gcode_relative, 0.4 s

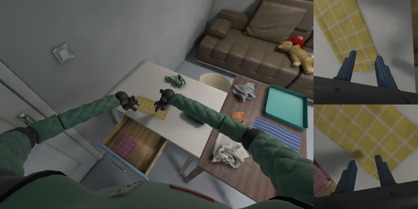R 721 51 824, 11 28 -95, 55 -82 -18, 36. L 735 232 822, 36 -26 -90, -49 77 -42, 36. Base. Head 6 53. Camera 138 10 1688, 59 6 -81, 10 -100 0

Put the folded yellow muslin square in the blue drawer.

T1 G91 G1 X36.8 Y14.5 Z0.4 A-3.1 B8.3 C-12.1 S42.7
T2 G91 G1 X-6.6 Y-21.9 Z0.6 A7.6 B0.2 C-11.0 S43.2
